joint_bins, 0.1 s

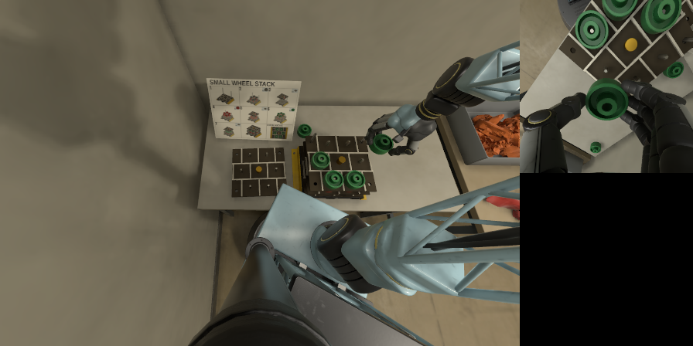R joints 23 5 19 134 -2 41 -71, 482 -35 285, 1 1 -100, 38 93 1, 68, tips 0 -46 176, 30 33 177, 0 46 178, -30 37 178. Torso joints 565. Base. Camera -14 228 868, 29 15 -94, 45 -89 0

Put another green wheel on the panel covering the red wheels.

127 132 127 134 126 119 136 90 128 128 128 128 128 128 128 128 128 128 128 128 128 128 128 128
